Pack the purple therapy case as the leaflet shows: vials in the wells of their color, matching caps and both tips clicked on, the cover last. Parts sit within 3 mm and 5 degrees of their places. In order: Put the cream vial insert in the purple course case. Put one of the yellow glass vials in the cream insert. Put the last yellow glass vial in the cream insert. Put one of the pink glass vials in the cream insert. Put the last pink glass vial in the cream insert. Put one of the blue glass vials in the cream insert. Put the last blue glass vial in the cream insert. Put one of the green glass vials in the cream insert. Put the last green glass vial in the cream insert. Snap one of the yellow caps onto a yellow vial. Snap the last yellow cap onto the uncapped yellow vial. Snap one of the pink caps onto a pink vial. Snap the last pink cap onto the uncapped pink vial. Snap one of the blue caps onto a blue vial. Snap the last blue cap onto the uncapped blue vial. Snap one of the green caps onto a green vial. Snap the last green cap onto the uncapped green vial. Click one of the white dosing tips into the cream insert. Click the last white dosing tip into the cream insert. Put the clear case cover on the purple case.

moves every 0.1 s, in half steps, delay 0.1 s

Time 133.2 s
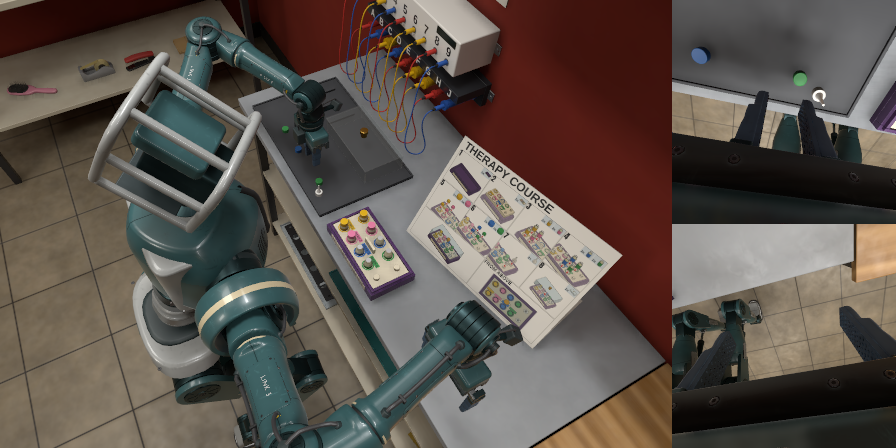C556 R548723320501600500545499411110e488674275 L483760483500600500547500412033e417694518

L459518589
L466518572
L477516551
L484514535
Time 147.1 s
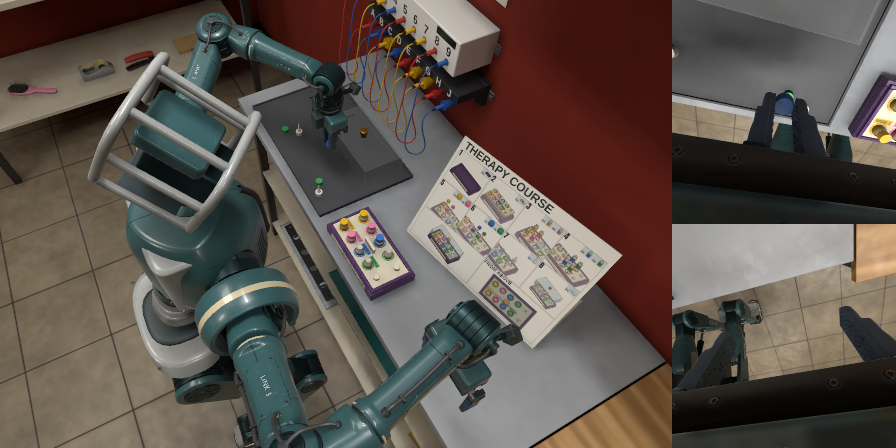C556 R548723320501600499545499411110e488674275 L497750482500600501547501412019e428689516

L528500398e570482470
L528502400e574484463
L528506400e576486459
L528510398e577490453
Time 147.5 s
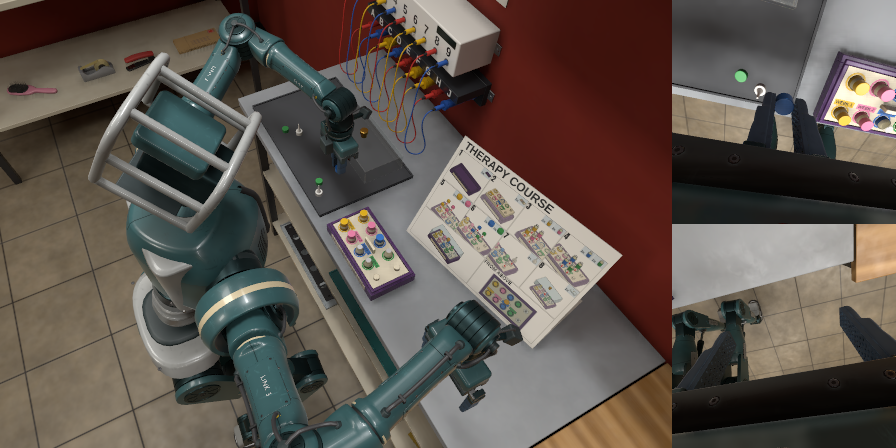C556 R548723320501600499545499411110e488674275 L503750460500600501547501412019e443685509

L526514398e575494447
L528516400e575498441
L528518400e572500435
L528524402
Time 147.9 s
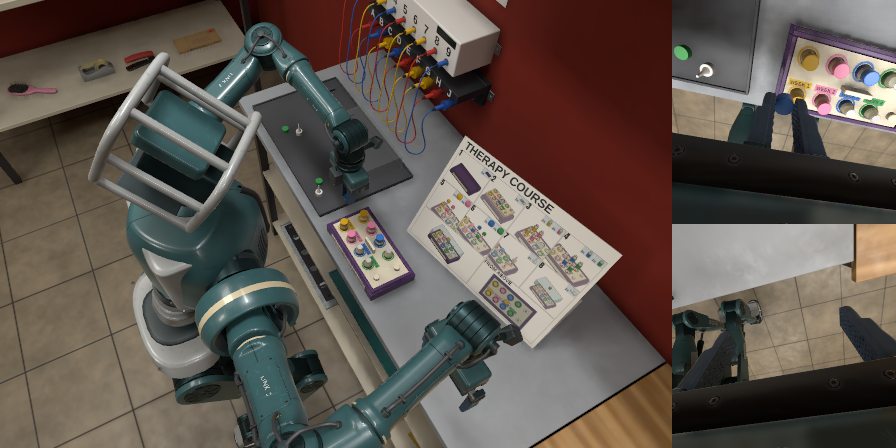C556 R548723320501600499545499411110e488674275 L508753439500600501547501412019e460684498

L524528406
L521530419
L518530433
L513526453
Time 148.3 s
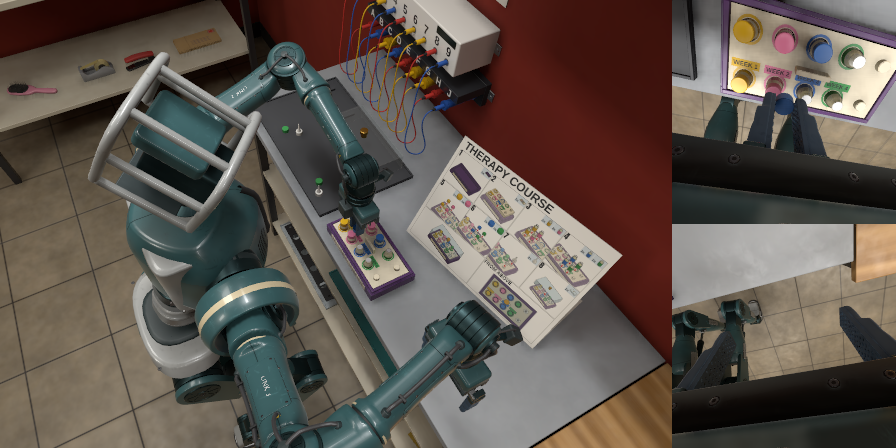C556 R548723320501600499545499411110e488674275 L513759420500600501547501412019e473686483

L508520469
L505512486
hold
hold
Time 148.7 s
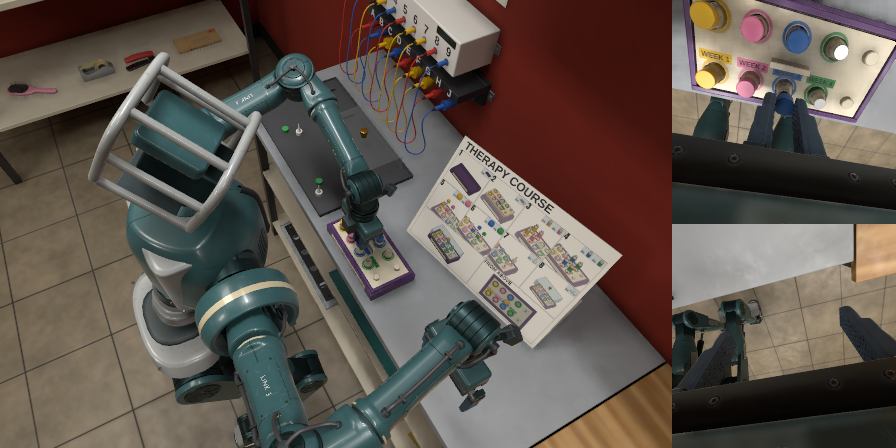C556 R548723320501600500545499411110e488674275 L515763414500600501547501412019e478689477

hold
L500508500
L500516500
L500520500
L500518500
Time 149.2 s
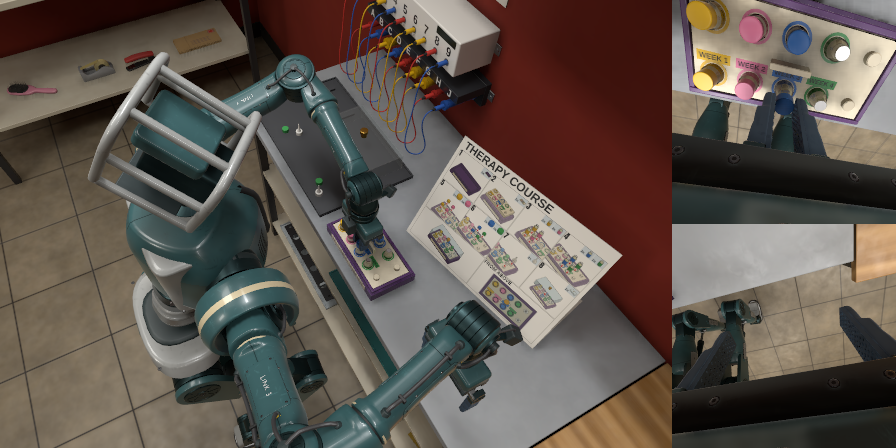C556 R548723320501600500545499411110e488674275 L515765414500600501547501412019e478690477

L500520500
L500520500
L500520500
L500524500
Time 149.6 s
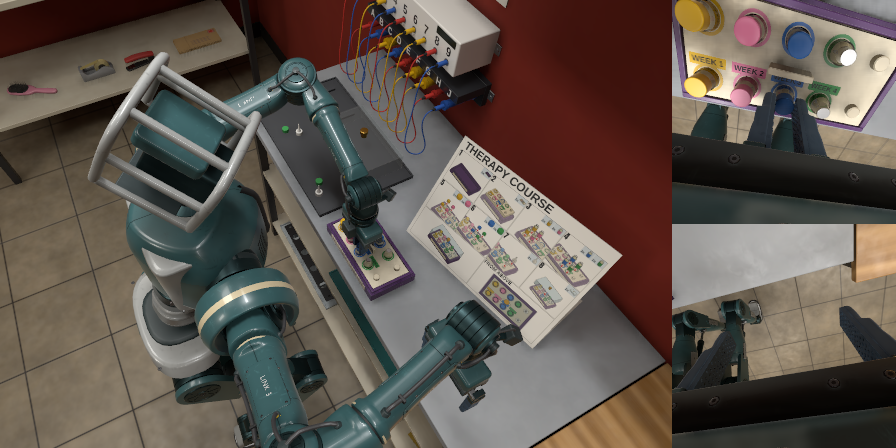C556 R548723320501600500545499411110e488674275 L515768414500600501547500412019e479692477

L500530500
L500532502
L500530500500502500500
Le504506496
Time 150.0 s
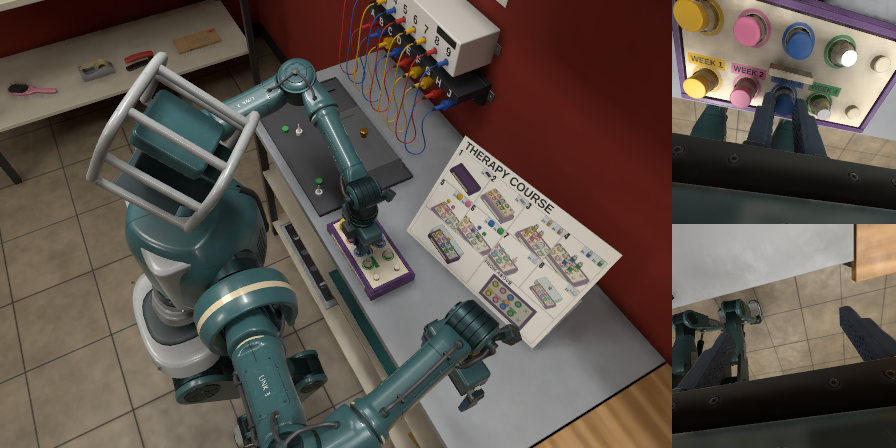C556 R548723320501600500545499411110e488674275 L515768414501600501547500412019e479692477

L500514500
L500502500
L500492500
L498486500
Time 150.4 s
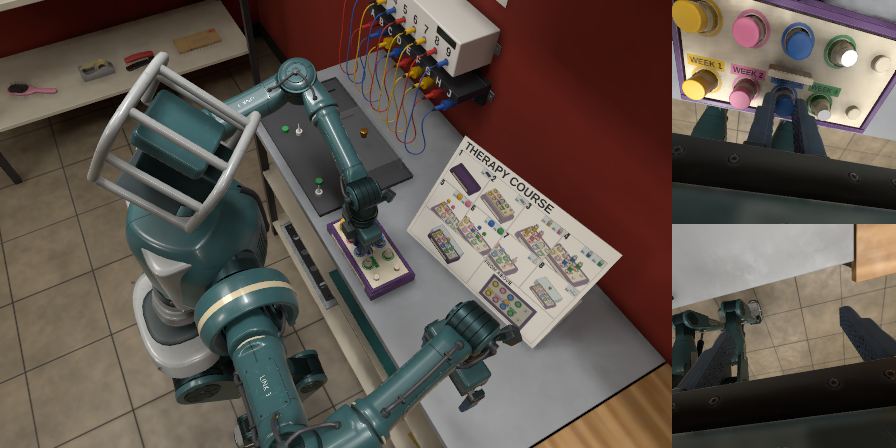C556 R548723320501600500545499411110e488674275 L515769414501600501546500411019e479691477

L498486500
hold
hold
hold
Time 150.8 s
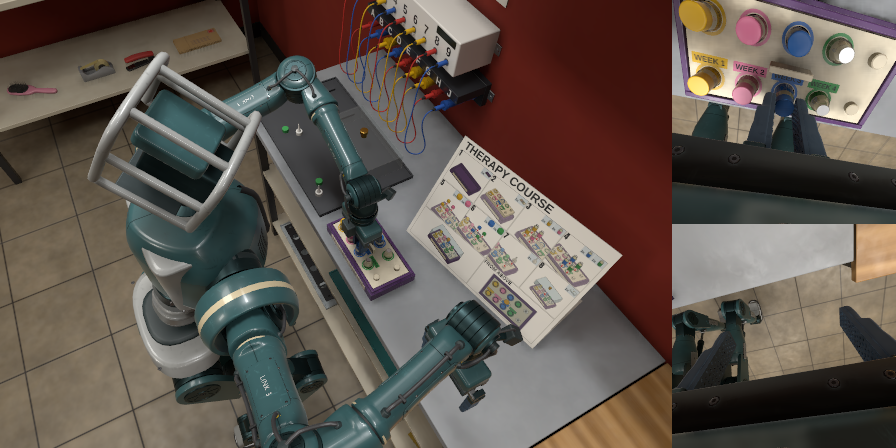C556 R548723320501600500545499411110e488674275 L515767414501600501546500411019e479690477

L500508500
L500514500500500500514
L500512500
hold
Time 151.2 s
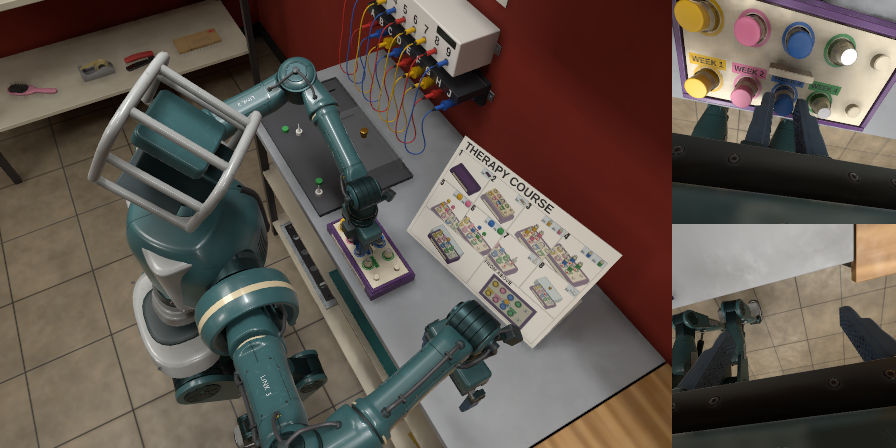C556 R548723320501600500545499411110e488674275 L515768415501600501546500411026e479691477

hold
hold
hold
L500484500
L498468504
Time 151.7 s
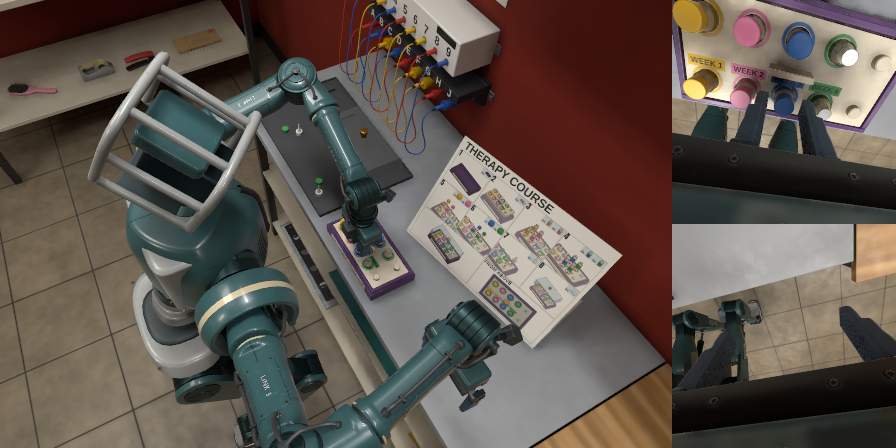C556 R548723320501600500545499411110e488674275 L515768415501600501546500411033e479691477

L490464527500498500500
L477468553500496500500
L465478578500494500500
L458488595500492502500e435484578
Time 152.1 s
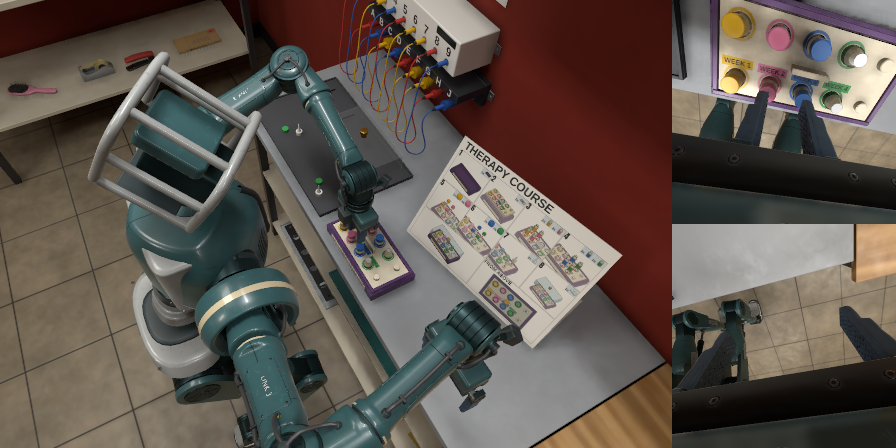C556 R548723320501600500545499411110e488674275 L512761422501600501548500412033e475687482

L454496605500492502500e425490579
L454500605500492500500e419498577
L454504603500492500500e414506573
L454506603500492500500e412508564
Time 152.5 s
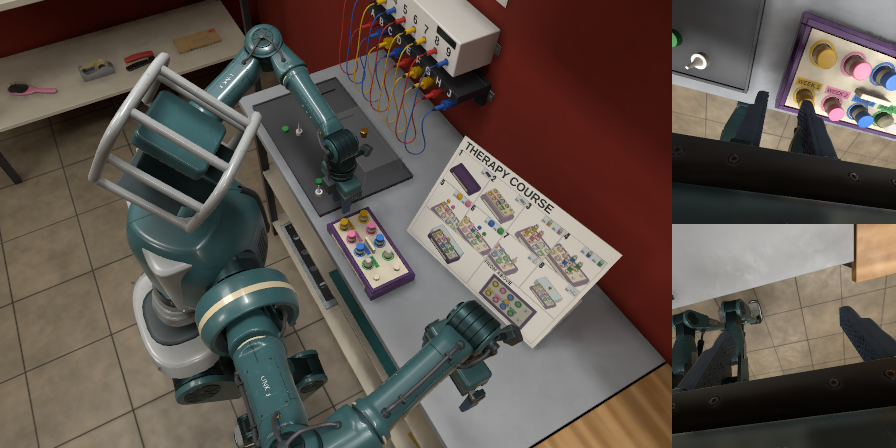C556 R548723320501600500545499411110e488675275 L502760444501600500553500415033e459686499

L454508603502492502500
L456512601502492502500
L461514589500492502500
L468516574500492500500
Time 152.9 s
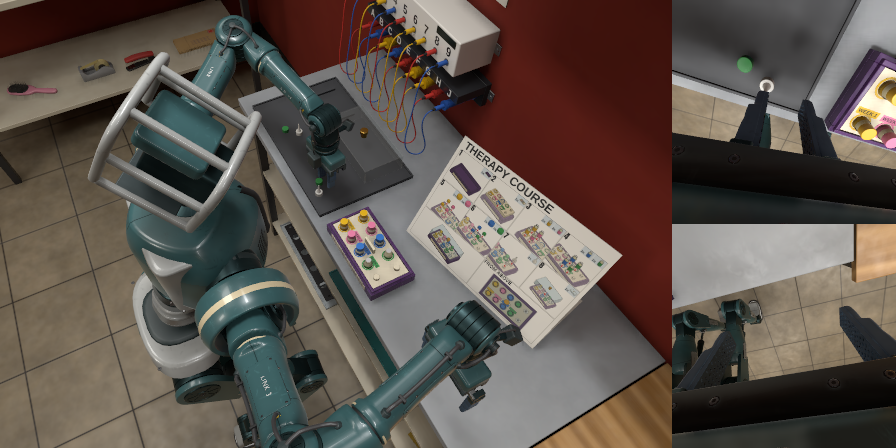C556 R548723320501600500545499411110e488674275 L493762465501600500558500419033e439688512

L475514554502494500500
L484512535502496500500
L493508516
L498504506
